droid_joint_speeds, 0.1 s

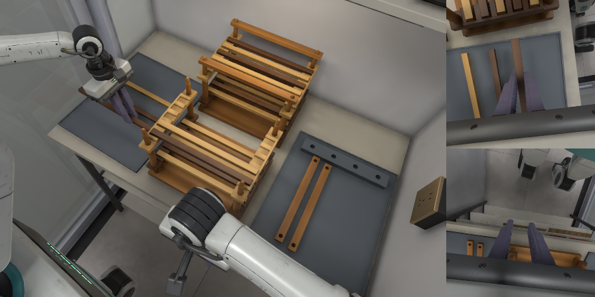R joints 110 42 -92 132 -72 88 82, 301 -131 187, 0 0 -100, -13 99 0, 31. L joints 99 57 -107 89 -75 74 -57, 503 305 88, 2 -21 -98, -100 -8 0, 15. Torso joints 341. Base. Camera 205 -225 846, 43 27 -86, 59 -81 4

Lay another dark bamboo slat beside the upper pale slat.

[0.00, 0.00, 0.00, 0.00, 0.00, 0.00, 0.00, 0.76, 0.30, -0.21, 0.23, -0.21, 0.17, 0.48, 0.09, 1.00, 0.000, 0.000, 0.000, 0.00]
